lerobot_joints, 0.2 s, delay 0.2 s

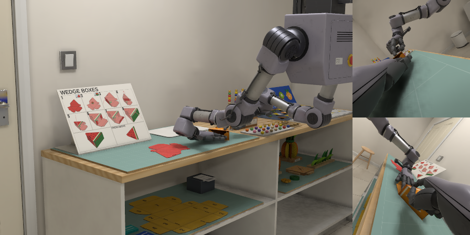R joints 13 3 97 57 -81 -62, 518 -113 835, 16 36 -92, 35 85 39, 0, tips 33 78 95, 27 113 120, 5 40 64, -11 37 59, -27 36 54. L joints 31 -4 57 57 -88 -91, 531 41 765, -1 -40 -91, 2 91 -41, 29, tips 56 -104 74, 30 -143 97, 5 -152 104, -20 -145 97, -44 -122 86. Torso joints 453. Base. Camera -944 1649 1297, 72 -67 -17, -68 -73 0
{"right_j1.pos": 12.6, "right_j2.pos": 2.9, "right_j3.pos": 96.8, "right_j4.pos": 56.9, "right_j5.pos": -80.9, "right_j6.pos": -61.9, "right_grip.pos": 0, "right_thumb_x.pos": 33.0, "right_thumb_y.pos": 77.9, "right_thumb_z.pos": 94.7, "right_index_x.pos": 26.8, "right_index_y.pos": 113.5, "right_index_z.pos": 119.7, "right_middle_x.pos": 5.0, "right_middle_y.pos": 40.5, "right_middle_z.pos": 64.2, "right_ring_x.pos": -11.2, "right_ring_y.pos": 37.0, "right_ring_z.pos": 59.0, "right_little_x.pos": -26.8, "right_little_y.pos": 36.0, "right_little_z.pos": 54.5, "left_j1.pos": 30.8, "left_j2.pos": -4.1, "left_j3.pos": 57.2, "left_j4.pos": 57.4, "left_j5.pos": -88.1, "left_j6.pos": -91.1, "left_grip.pos": 30, "left_thumb_x.pos": 55.8, "left_thumb_y.pos": -103.7, "left_thumb_z.pos": 74.4, "left_index_x.pos": 30.3, "left_index_y.pos": -143.0, "left_index_z.pos": 97.3, "left_middle_x.pos": 5.0, "left_middle_y.pos": -151.8, "left_middle_z.pos": 104.4, "left_ring_x.pos": -20.1, "left_ring_y.pos": -144.5, "left_ring_z.pos": 97.1, "left_little_x.pos": -44.2, "left_little_y.pos": -121.5, "left_little_z.pos": 85.9, "t1.pos": 453.4, "forward.pos": 0.0, "left.pos": 0.0, "turn_left.pos": 0.0}

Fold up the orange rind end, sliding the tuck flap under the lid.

{"right_j1.pos": 8.0, "right_j2.pos": -0.1, "right_j3.pos": 100.4, "right_j4.pos": 54.0, "right_j5.pos": -75.1, "right_j6.pos": -66.3, "right_grip.pos": 0, "right_thumb_x.pos": 33.0, "right_thumb_y.pos": 77.6, "right_thumb_z.pos": 94.9, "right_index_x.pos": 25.8, "right_index_y.pos": 104.4, "right_index_z.pos": 122.7, "right_middle_x.pos": 5.0, "right_middle_y.pos": 40.3, "right_middle_z.pos": 64.8, "right_ring_x.pos": -11.0, "right_ring_y.pos": 37.1, "right_ring_z.pos": 58.9, "right_little_x.pos": -26.7, "right_little_y.pos": 35.8, "right_little_z.pos": 54.6, "left_j1.pos": 30.6, "left_j2.pos": -3.6, "left_j3.pos": 56.9, "left_j4.pos": 58.6, "left_j5.pos": -88.1, "left_j6.pos": -91.6, "left_grip.pos": 30, "left_thumb_x.pos": 55.7, "left_thumb_y.pos": -103.7, "left_thumb_z.pos": 74.3, "left_index_x.pos": 30.4, "left_index_y.pos": -143.2, "left_index_z.pos": 97.1, "left_middle_x.pos": 5.0, "left_middle_y.pos": -154.9, "left_middle_z.pos": 100.3, "left_ring_x.pos": -20.5, "left_ring_y.pos": -144.9, "left_ring_z.pos": 96.7, "left_little_x.pos": -44.1, "left_little_y.pos": -121.4, "left_little_z.pos": 86.4, "t1.pos": 453.1, "forward.pos": 0.0, "left.pos": 0.0, "turn_left.pos": 0.0}
